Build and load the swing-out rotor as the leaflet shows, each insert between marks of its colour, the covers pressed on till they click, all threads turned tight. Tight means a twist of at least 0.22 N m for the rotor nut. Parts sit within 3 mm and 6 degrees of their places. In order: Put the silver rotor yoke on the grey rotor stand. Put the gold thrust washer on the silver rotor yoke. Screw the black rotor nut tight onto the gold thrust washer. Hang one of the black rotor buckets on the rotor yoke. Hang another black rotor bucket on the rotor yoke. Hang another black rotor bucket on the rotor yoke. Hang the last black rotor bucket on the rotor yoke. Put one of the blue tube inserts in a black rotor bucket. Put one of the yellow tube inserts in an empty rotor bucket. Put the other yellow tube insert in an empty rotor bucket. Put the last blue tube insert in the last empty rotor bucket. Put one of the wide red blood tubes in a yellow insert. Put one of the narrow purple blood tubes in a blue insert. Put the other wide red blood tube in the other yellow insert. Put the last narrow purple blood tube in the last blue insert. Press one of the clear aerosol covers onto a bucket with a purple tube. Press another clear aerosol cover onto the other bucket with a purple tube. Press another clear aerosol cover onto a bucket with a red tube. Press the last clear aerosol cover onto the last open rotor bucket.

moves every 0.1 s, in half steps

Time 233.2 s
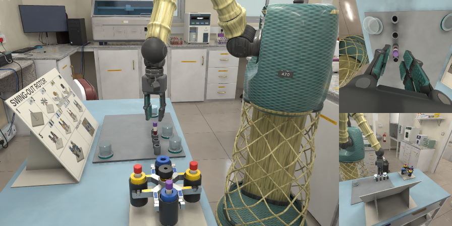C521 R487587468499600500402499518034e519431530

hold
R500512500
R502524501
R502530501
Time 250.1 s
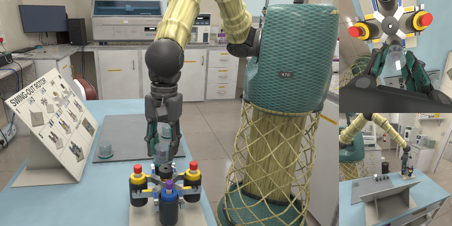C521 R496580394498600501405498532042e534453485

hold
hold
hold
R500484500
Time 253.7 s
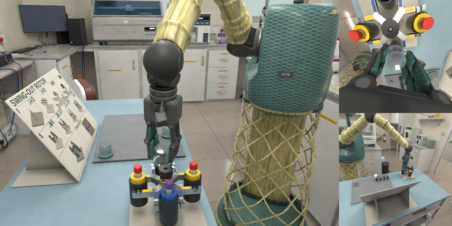C521 R497581393499600509405496532042e535457481

R501500506497500501500
R499498509488500499500
R499500509487500498500
R501502506489500498500
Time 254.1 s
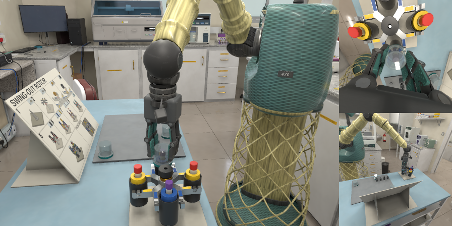C521 R496581394500600502405499532042e533455484

R502502504493500500500
R501500503496500499500
R499500502496500499500
R499502502496500499500
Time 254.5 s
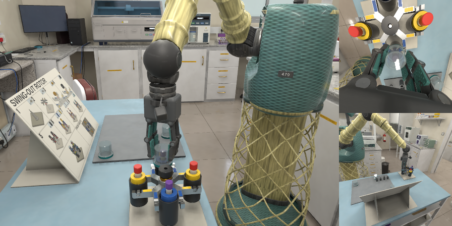C521 R496581395500600498405501532042e532454486

R500504500
R502504497
R503504495504500501500
hold
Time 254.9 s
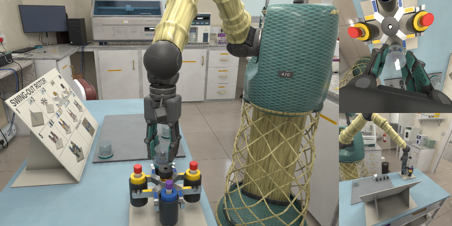C521 R496582394500600499405500532042e532454486

hold
hold
hold
R500506500
R500510500
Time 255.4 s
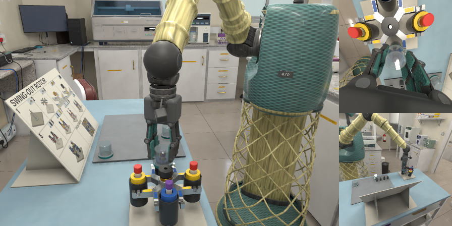C521 R496582394500600499405500532042e532454485

R502514501
R501518498
R501524498
R501528498
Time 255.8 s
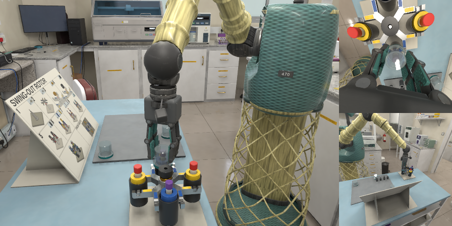C521 R496582394500600499405500532042e532455485

R499502497
R501502498
hold
hold
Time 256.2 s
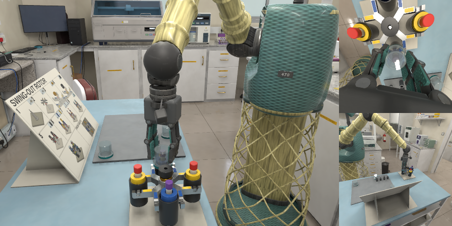C521 R496582394499600499405500532042e532454485

hold
hold
R500500500
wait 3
R500500500500500500511
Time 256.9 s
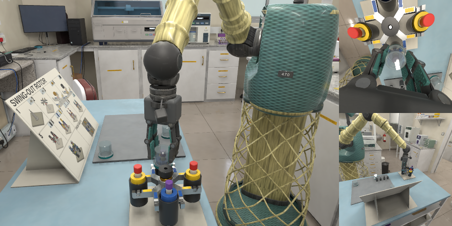C521 R497582394500600499405500532042e532454485

hold
hold
hold
hold
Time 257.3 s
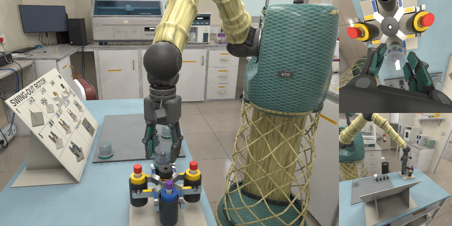C521 R496582394500600499405500532053e532454485

R503488499
R502474501
R492456509
R481446521500500500510
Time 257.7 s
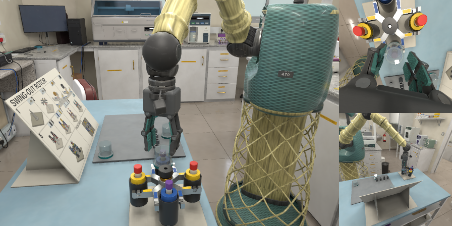C521 R495576395500600499405500532053e533452487

R458456541
R438478560
R427496569
R425500572
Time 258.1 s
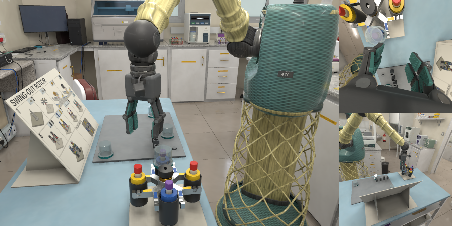C521 R482571408500600498405500532063e526447497

R427500572
R427500572502502501500
R427504572
R427512572503500499500
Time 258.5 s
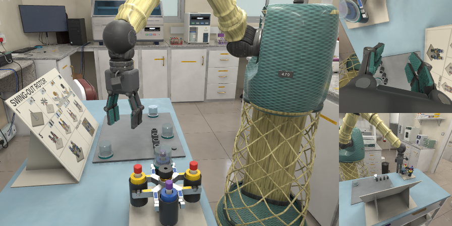C521 R466572423500600499406500533063e517446507

R429522570
R431534567
R437546561
R443558556
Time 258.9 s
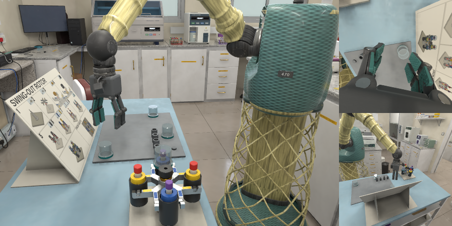C521 R451580437500600499405501533063e507450515

R456566543
R469570532
R484556516
R496538507e485522494
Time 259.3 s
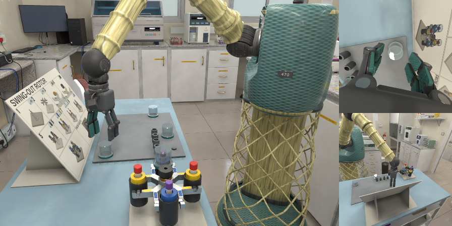C521 R445594443501600500406501533063e500457515

R502518501e492512497
Re498504499
hold
hold
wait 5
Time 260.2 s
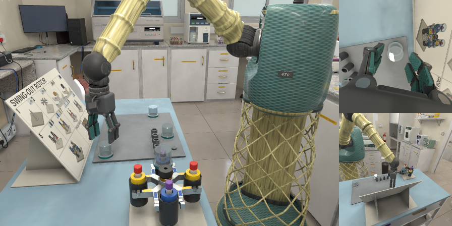C521 R445595443500600500406500533063e499459515

R503512499
R503528499
R501536498
R501534498
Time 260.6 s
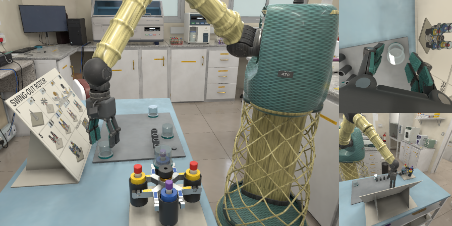C521 R445599443500600500406500533063e498461513

R502528501
R502520501
R500508500
hold
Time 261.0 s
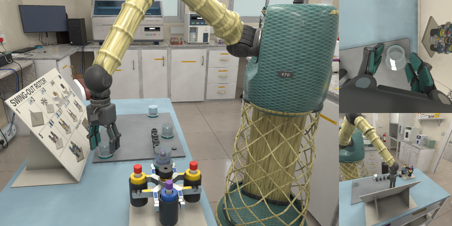C521 R445605443500600500406500533063e497464512

R502500501500500500460
R503498499500500500460
R503498499500500500460
R501498498500500500460
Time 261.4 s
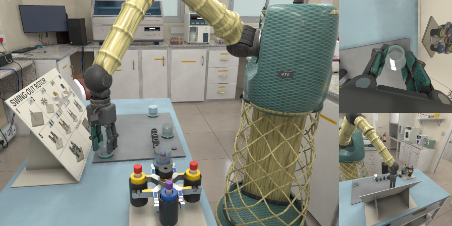C521 R445605443500600500406500533042e497464512

R500500500500500500490
R502500501500500500490
R502498501500500500490
hold
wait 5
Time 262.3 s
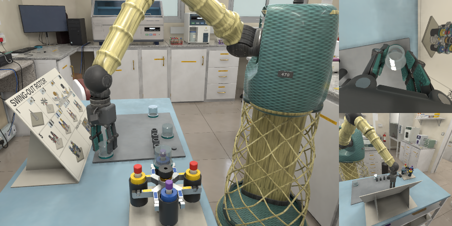C521 R445605443500600500406501533042e497464512

R501484498
R503464495
R509436490
R515418481
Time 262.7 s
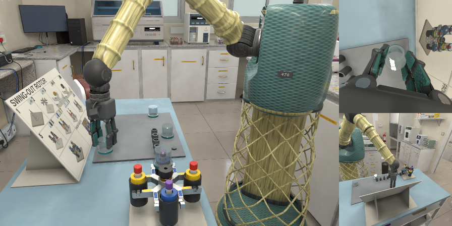C521 R446598442500600499406501533042e499460513

R525408466
R532408452
R539416442
R546426432
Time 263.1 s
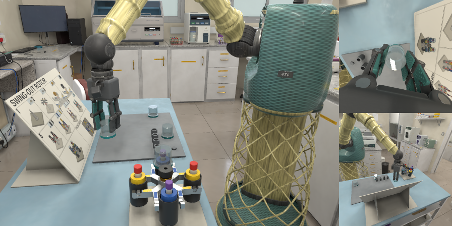C521 R452579432500600500406500533042e508451512

R551436424
R555448419e536494464
R558460414
R558472411
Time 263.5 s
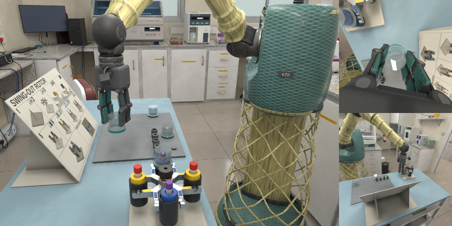C521 R462568418500600500406500533042e516449504

R560482408
R563490407
R564496408
R563500407499498502500
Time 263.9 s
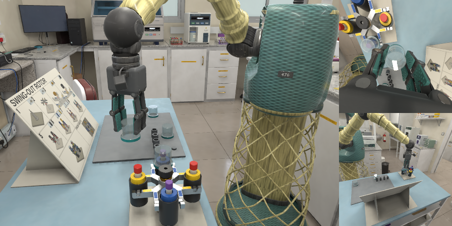C521 R477565396500600500406500533042e525454492

R562500409
R563500407
R563500407
R562502409500500500500
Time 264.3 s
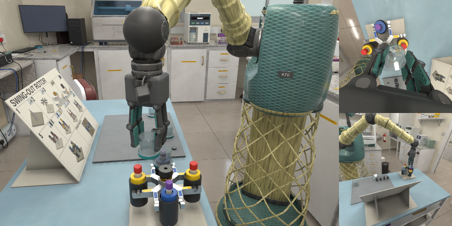C521 R490565376500600500405500532042e534462478

R557512415
R548524429
R528532459
R509532487
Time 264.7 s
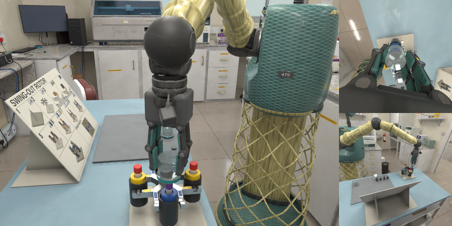C521 R501569361500600501405499532042e540473468

R499518502
R501506503
hold
hold
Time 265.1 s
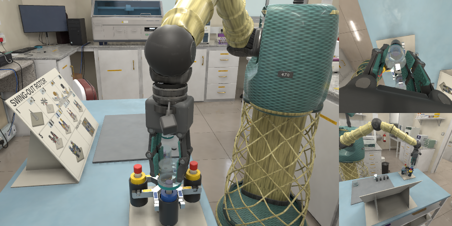C521 R501572361500600500405500532042e539474467

R499500502
R499504502497500501500
R499508502496500499500
R501510503496500499500
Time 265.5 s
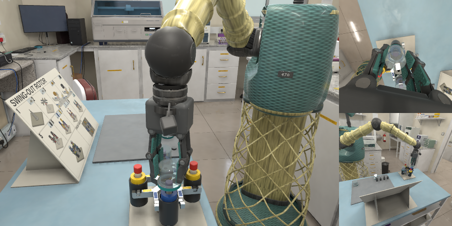C521 R500573361500600499405500532042e539474468

R501510503496500499500
R501510503496500499500
R501510503496500499500
R501512503496500499500
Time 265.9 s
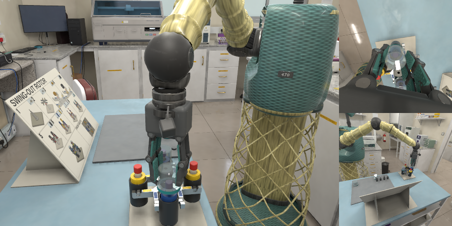C521 R500575362500600496405502532042e538473469

R502510501496500499500
R502508501496500499500
R501510503
R501510503
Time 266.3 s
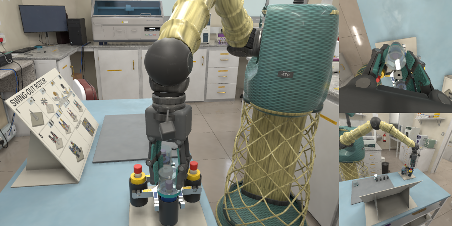C521 R500578362501600493405503532042e537472470

R501508498
R501506496
R502504494502500501500
R502504494506500502500
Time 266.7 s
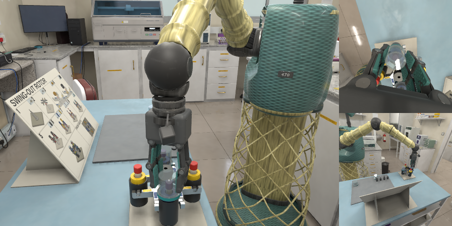C521 R500579361501600493405503532042e537474469

R501504498509500501500
R502502504502500501500
R500500507494500501500
R499500509488500499500
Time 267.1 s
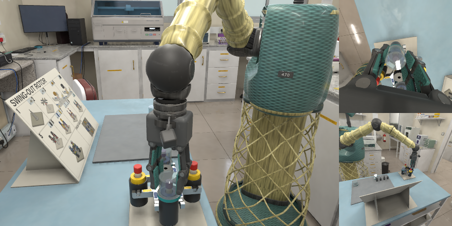C521 R500580362500600495405501532042e538474468

R499502504489500498500
R501502498
R502500494503500499500
R503498492509500501500
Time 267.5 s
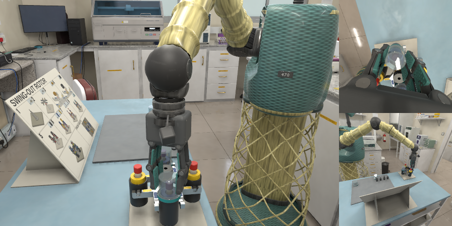C521 R500580362501600491405504532042e536473470

R503500492513500502500
R502502494511500502500
R501504496506500502500
R501502498503500499500
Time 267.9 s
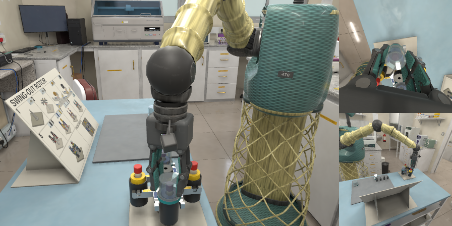C521 R501581361499600499405500532042e539478466

R501504498503500499500
R501504498504500501500
R500504500
R501502503497500501500
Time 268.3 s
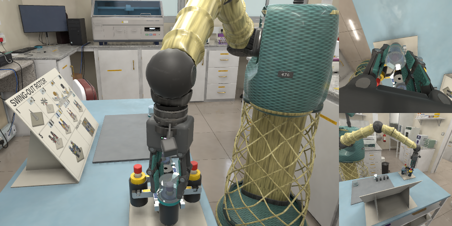C521 R501581360499600502405499532042e539480464

R501502506496500499500
R501500503496500499500
hold
hold
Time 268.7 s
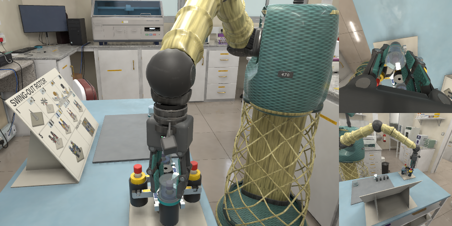C521 R501582361499600499405500532042e539478466

hold
R500504500
R497506501
R497510501
R497516501
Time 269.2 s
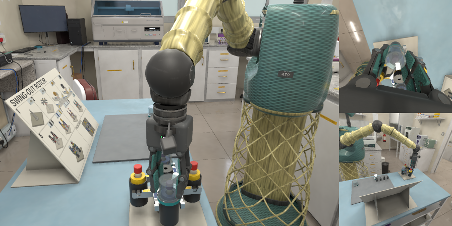C521 R500582361500600499405500532042e538478465

R499520502
R499526502
R499530502
R498500499
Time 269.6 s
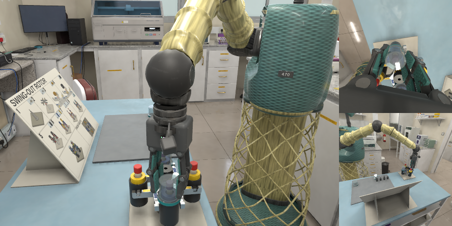C521 R501582361500600499405500532042e538479465

hold
hold
hold
hold
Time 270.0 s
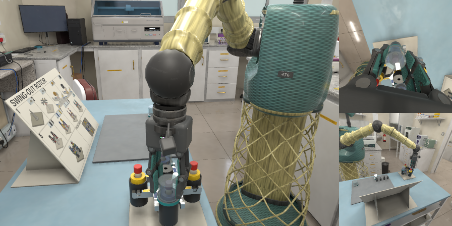C521 R500582361499600499405500532042e538478466

hold
hold
R500502500500500500511
hold
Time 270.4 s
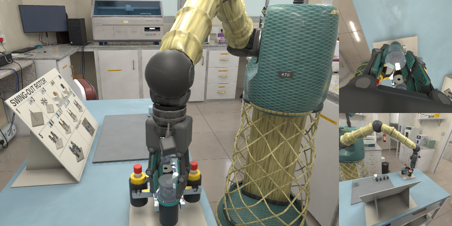C521 R500582361500600499405500532047e538479465

R500500500
hold
R502496501
R502484501
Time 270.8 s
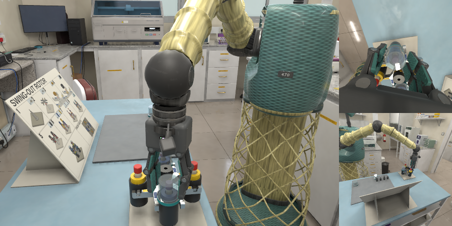C521 R500582361500600499405500532053e538478466

R501470503
R499454516
R497446537500500500510
R493456568
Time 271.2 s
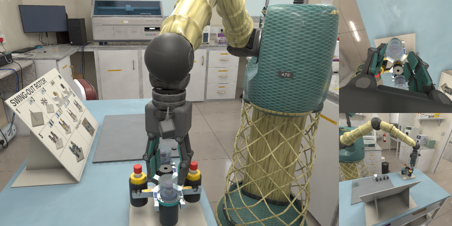C521 R500574365500600499405500532054e539471470

R490478597
R489494609
R489498609
R491498610
